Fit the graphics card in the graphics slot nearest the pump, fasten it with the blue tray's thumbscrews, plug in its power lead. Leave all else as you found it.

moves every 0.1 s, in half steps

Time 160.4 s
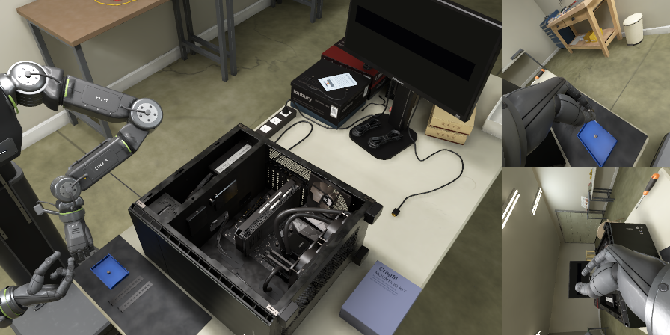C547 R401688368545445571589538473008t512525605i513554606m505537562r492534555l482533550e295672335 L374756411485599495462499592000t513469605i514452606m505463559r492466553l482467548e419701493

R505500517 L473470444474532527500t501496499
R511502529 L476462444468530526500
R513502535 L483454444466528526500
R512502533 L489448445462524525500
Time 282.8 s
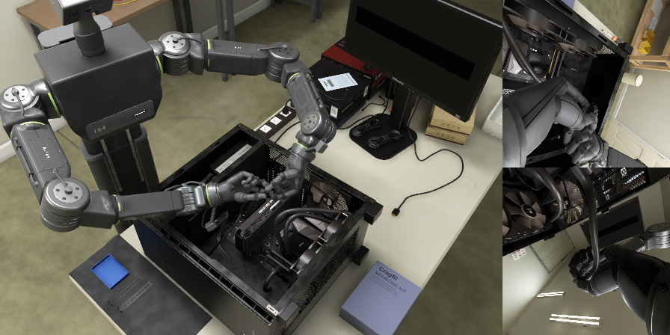C547 R504706423580466452556515582004t512530604i520547606m504547605r492534552l483533547e394682399 L508705423413507451475408530005t514473604i513449606m505462552r491464547l482465543e518679525

Rr500500498l500500498
hold
Rr500500498l500500498 Lt504469485i507531483
Lt503476490i505524488
Lt501492498i501509498
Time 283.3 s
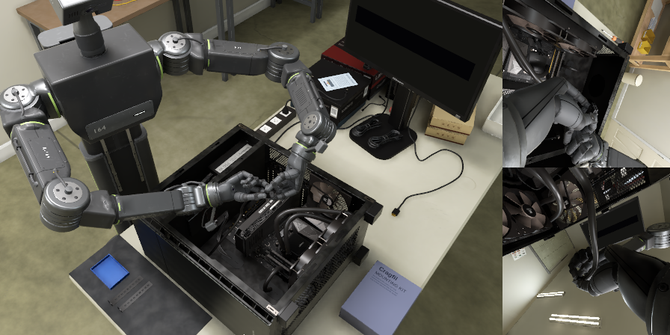C547 R504706423580466452556515582004t513530604i521547606m505547605r492534549l482533544e394682399 L508705423413507451475408530005t514473604i513449606m505462552r491464547l482465543e518679525

Rr500501498l500501499 Lt501500500i500499500
Lt501501500i500499500
Lt501502500i500499500
Rt502517493i497490496m500492496r499501499l500501500 Lt501502499i500499499
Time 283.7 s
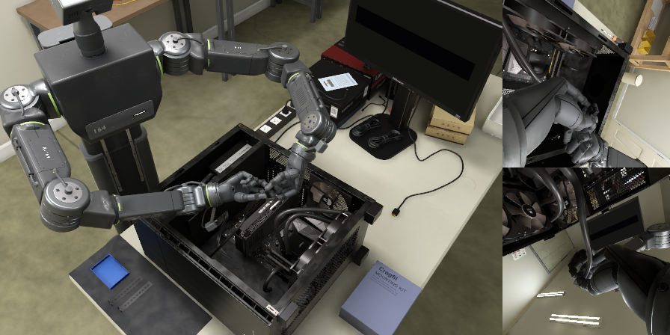C547 R504706423580466452556515582000t514534603i520543605m505547605r492534548l482534543e394682399 L508705423413507451476408530010t514476605i513445606m505462552r491464547l482465543e518679525

Rm500492496 Lt500505499i499496499m500500501r500501501l500500501
Rt500514494m500491496r499501500l500501500 Lt499507500i499492499m500503503r500500503l501502502
Rt500511496i499495498m499493497r500501500 Lt499505500m500502506r500501504l500502504
Li500497500m500501507r500501502l500501503
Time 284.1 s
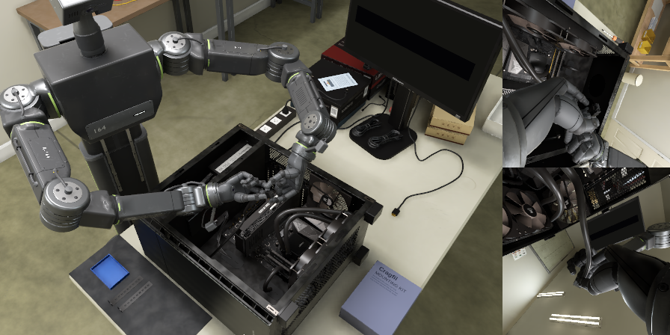C547 R504706423580465451556515582000t515534603i520542604m506547605r491535547l482535543e394682399 L508705423413507451476408530018t513482604i512439605m505464556r491464550l482467545e518679525

Li500501500r500502503
Lm500499504r500501504l501500501
Lm500500502l501500501
Lm500500502l500500501
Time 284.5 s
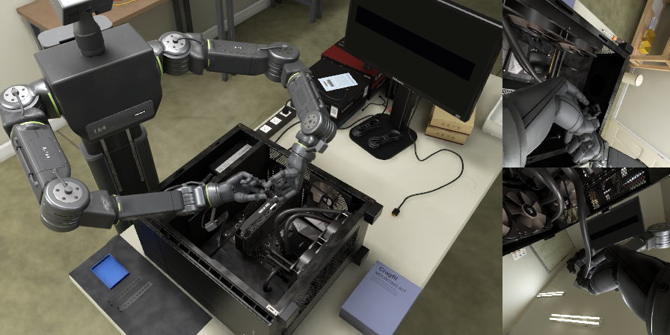C547 R504706423580465451556515582000t515533603i520542604m505546605r492536547l482535543e394682399 L508705423413507451476408530018t513482604i512439605m505464562r491466554l482467548e518679525

Lr500500501l500500501
L500498502l500500501
L501498504l500500501
L509498508l500500501
L516496511
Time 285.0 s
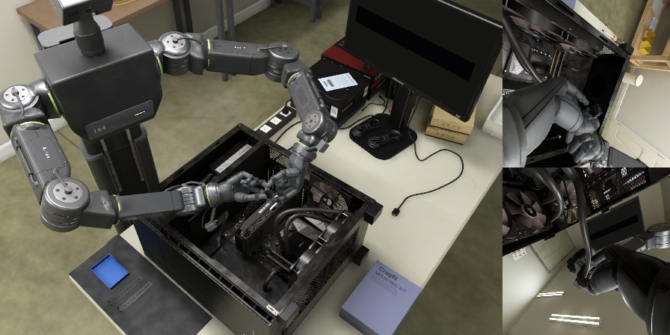C547 R504706423580465451556515582000t515533603i520542604m505546605r492536547l482535543e394682399 L509705424413507451476408530018t513482604i512439605m505464562r491466555l482467549e518679526

L529492520l501500501
L539488528
R498496500504502501500 L551484541502500498500
R498496500512502502500 L555484552505498495500
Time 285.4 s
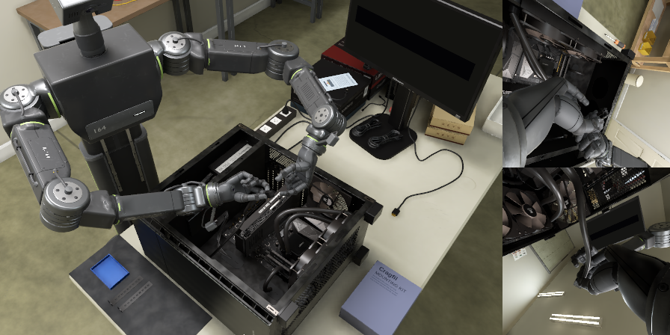C547 R504706423580466451556514582000t515533603i520542604m505546605r492536547l482535543e394682399 L516703428413508451475408529018t513482604i512439605m505464562r492466555l482467550e518678528

R498494498524504503500 L543490562511496488500
R499494496534506503500 L520500571516490481500
R499494494542510502500 L492514580521486478500
R497494493546510503500e498510502 L468528589523482476500
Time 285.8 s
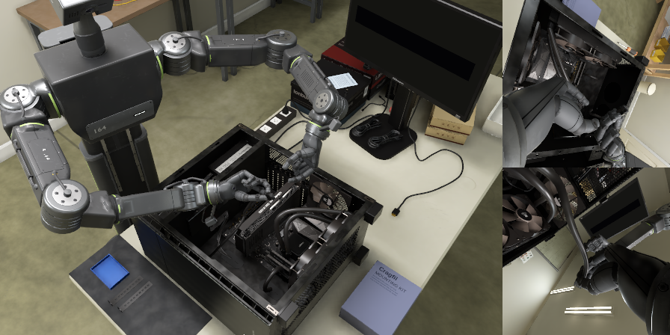C547 R504706422579478442559500581000t515533603i520542604m505546605r492536547l482535543e393684399 L520704440418521447465408519018t513482604i512439605m505464562r492466555l482467550e518675537

R497496493548512504500t499506498i499498499m500496498r500501499l500500499 L451536592520480482500
R497498495548512506500 L440538588515480487500
R496500497550512506500 L443532570509484494500
R496502497550512506500 L451524549505490497500
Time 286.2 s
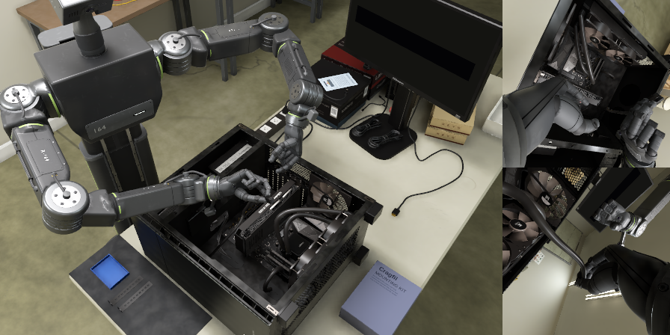C547 R504707421575497434564481574000t514533604i520542604m505547605r492537547l482535542e393686400 L511711453426531441456410507018t513482604i512439605m505464562r492466555l482467550e513670553

R496502497550512504500 L470514527
R495504497548512504500t500508497i499497499m500495498e501510504 L483506513500498500500
R494506499548512506500t500507498 L493502505
R492508498548514506500
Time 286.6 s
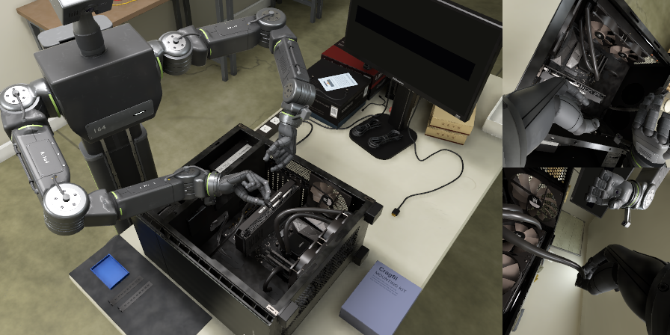C547 R504708420570518431570464562000t514532604i519542604m505547605r492537547l482535542e392688400 L509712455427531439456410506018t513482604i512439605m505464562r492466555l482467550e511668557

R490510498548514506500
R489510494548516506500
R487512491547516507500t500509497
R487514491547518507500e500508502
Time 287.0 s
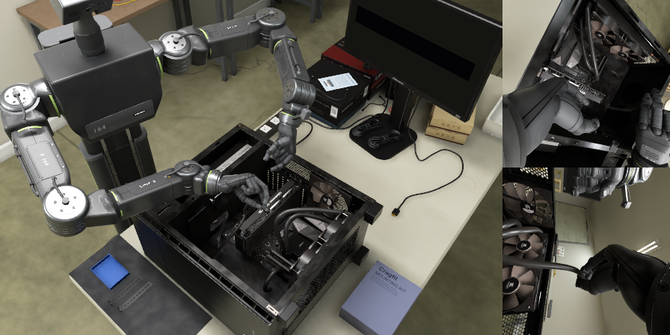C547 R502711419563539433576452544001t513531604i519541604m505547605r492537547l482535542e392690401 L509712455427531440456410506018t513482604i512439605m505464562r492466555l482467550e511668557

R485516493547518507500e500506502
R484516497545518507500t500510496
R484516499545518507500t500509497
R482518500545520509500
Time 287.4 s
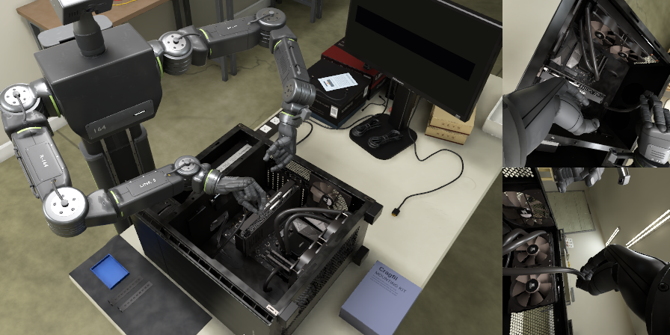C547 R500715418554558440582447522001t513530604i519541604m505547605r492537547l482535542e392692401 L509712455427531440456410506018t513482604i512439605m505464562r492466555l482467550e511668557

R481518502545520509500
R479518504545520509500t501510497
R479518504545520509500
R479520502545522509500e501510504
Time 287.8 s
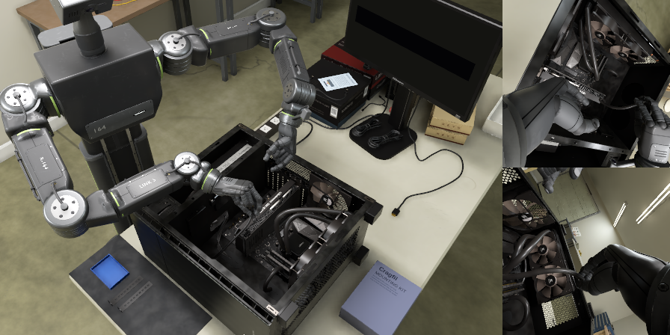C547 R497719419545575451586449500002t512530605i519541604m505547605r492537547l482535542e391695402 L509712455427531440456410506018t513482604i512439605m505464562r492466555l482467550e511668557

R480522500545524511500
R482522498543526511500
R482524496540528512500
R482522496540528512500
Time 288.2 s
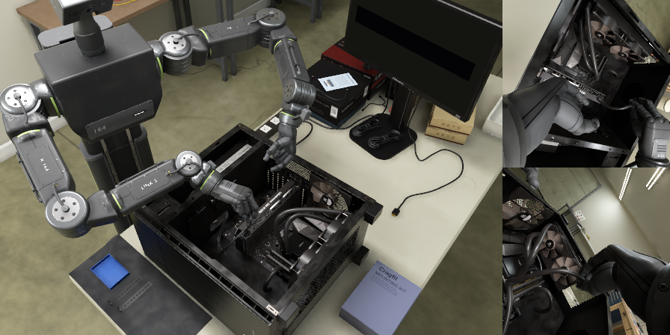C547 R494723419533588465587457475002t512529605i519541604m505547605r492537547l482535542e391697403 L509712455427531440456410506018t513482604i512439605m505464562r492466555l482467550e511669557

R480524498540528512500
R480522500540528512500
R479522502540528512500
R479522504538530512500e507502505
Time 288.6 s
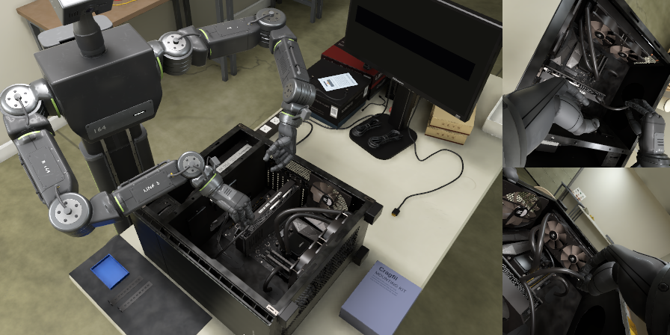C547 R491728419523596482584471453002t512529605i519541604m505547605r492537547l482535542e392700405 L509712455427531440456410506018t513482604i512439605m505464562r492466555l482467550e511669557

R478522506538530512500e508488500
R478522508536528511500e509478494
R478532506531524510500e505480493
R479544502523518509500e502484492
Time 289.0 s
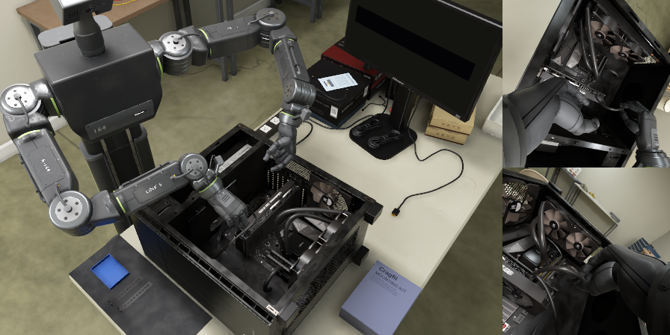C547 R487733421515599498577487437002t513529605i519541604m505547605r492537547l482535542e393698405 L509712455427531440456410506018t513482604i512439605m505464562r492466555l482467550e511669557

R482558496e495490493
R485566493507506504500e492506498
R487560493e493514503
R491546496e493514503
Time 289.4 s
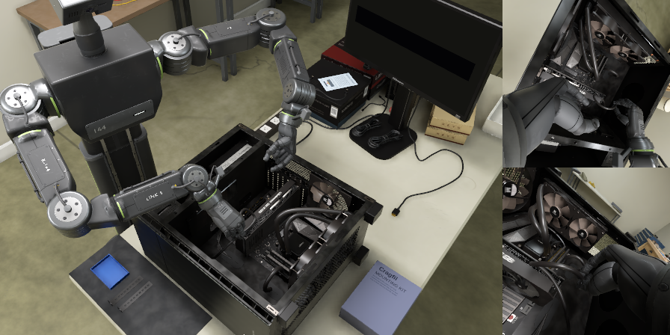C547 R485743420513599502574491434002t513530605i519541604m505547605r492537547l482535542e392698404 L509712455427531440456410506018t513482604i512439605m505464562r492466555l482467550e511669557

R495526497e495510503
R496512499
hold
hold
hold
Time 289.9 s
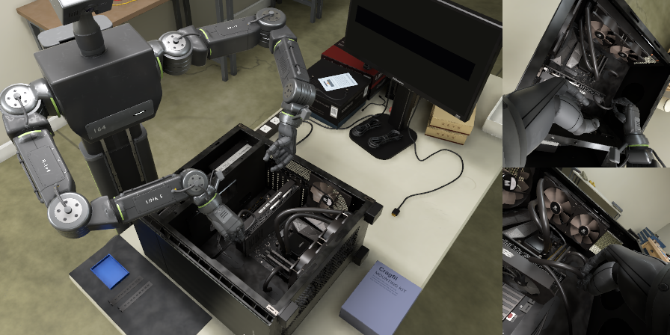C547 R485745419513599502574491434002t513530605i519541604m505547605r492537547l482535542e391699404 L509712455427531440456410506018t513482604i512439605m505464562r492466555l482467550e511669557

R498498500502504500500
R497500495504510501500
R496500491505522503500
R495502487507532505500e519492508
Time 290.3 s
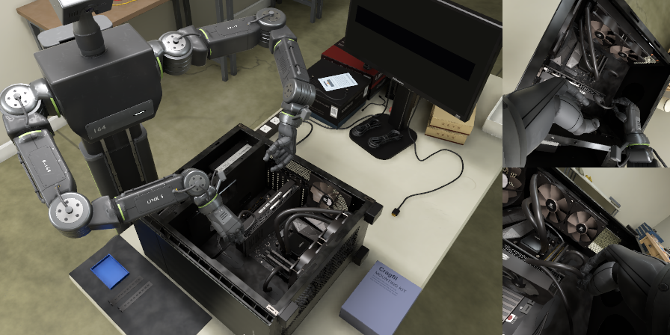C547 R485745418512599503570494428002t513530605i519541604m505547605r492537547l482535542e391700405 L509712455427531440456410506018t513482604i512439605m505464562r492466555l482467550e511669557

R495502483511540506500e527482507
R496500481513544507500t501513496i499497499m500494498e532470504
R496500479513546507500t501512496i499498499e532464504
R494500478513546507500t501511496m500495498e536458505
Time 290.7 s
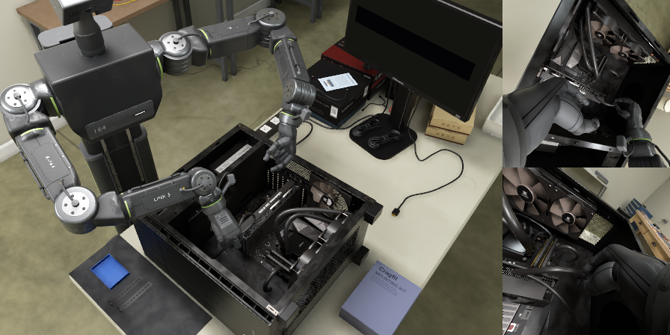C547 R484746415510599508550501414002t512530605i519541604m505547605r492537547l482535542e396696406 L509712455427531440456410506018t513482604i512439605m505464562r492466555l482467550e511669557

R494500478513546509500i500498499e538448506
R494500478513546509500m500494498e538440506
R494502478513546509500t501511497e539442510
R494502478513546507500e540450514
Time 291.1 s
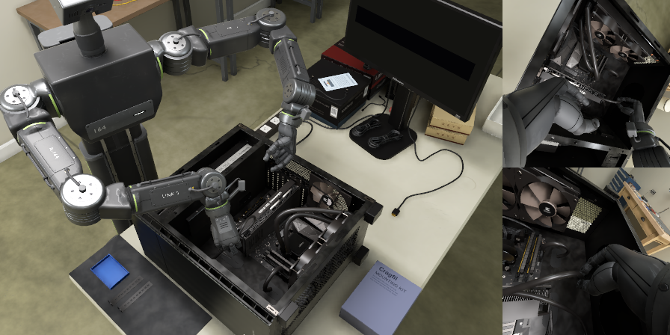C547 R484747412508599512526510404002t512530605i519541604m506548606r492537547l482535542e401687406 L509712455427531440456410506018t513482604i512439605m505464562r492466555l482467550e511669557

R496508481513546505500e533466517
R495518483514544503500e531488520
R496536489514540501500e522510523
R497550493515538499500
